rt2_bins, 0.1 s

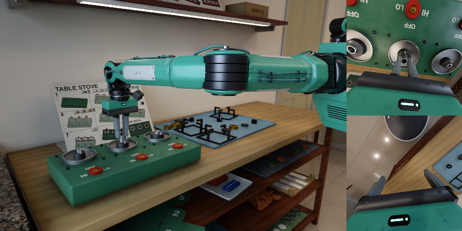R 341 -197 295, 0 0 -100, 28 96 -1, 110. L 297 836 112, 0 0 -100, -32 95 0, 18. Base. Camera -522 961 381, 91 -35 -24, -36 -93 0

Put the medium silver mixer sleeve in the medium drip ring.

0 128 128 128 128 128 128 0 128 127 125 128 128 128 254 128 128 128
